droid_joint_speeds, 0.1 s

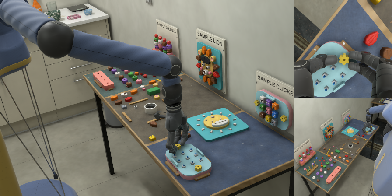R joints 101 104 -127 83 -64 0 50, 316 -958 832, 0 0 -100, 94 35 0, 25, tips 0 -24 159, 15 23 160, -15 24 160. Torso joints 822. Base. Camera -620 -1880 1735, 59 67 -45, 71 -70 -11

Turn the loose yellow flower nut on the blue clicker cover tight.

[-0.18, -0.04, 0.09, -0.01, 0.10, 0.07, -1.79, 0.84, 0.000, 0.000, 0.000, 0.000, 0.000, 0.000, 0.000, 0.000, 0.000, 0.004, 0.000, 0.000, 0.00]
